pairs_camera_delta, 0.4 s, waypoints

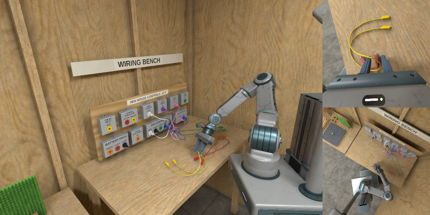R 219 268 1089, -46 89 1, -47 -25 84, 30. Base. Camera 658, -5 -95 -31

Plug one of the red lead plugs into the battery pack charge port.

position x=+0 y=+0 z=+0 rotation rx=+0.0 ry=+0.0 rz=-0.1 | base forward=+0 left=+0 turn_left=+0.0
